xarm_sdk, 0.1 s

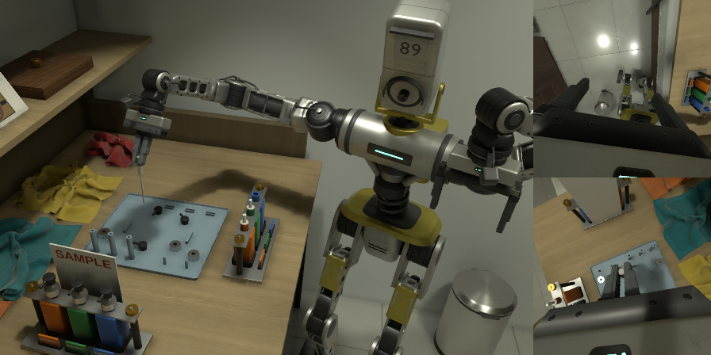R 436 -558 308, 53 9 -85, 18 -98 1, 9. L 369 236 443, 0 0 -100, 0 -100 0, 110. Base. Camera 1176 293 977, -71 -44 -55, -54 84 4
right.set_servo_cartesian([436.4, -557.6, 307.7, 179.4, -32.2, 10.4])
right.set_gripper_position(68)
left.set_servo_cartesian([369.4, 235.5, 443.4, 180.0, 0.0, 0.0])
left.set_gripper_position(850)
base.move(0.0, 0.0, 0.0)

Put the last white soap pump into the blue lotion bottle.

right.set_servo_cartesian([389.3, -509.6, 309.0, 180.3, -32.1, 29.4])
right.set_gripper_position(58)
left.set_servo_cartesian([369.5, 235.8, 443.3, 180.0, -0.1, 0.0])
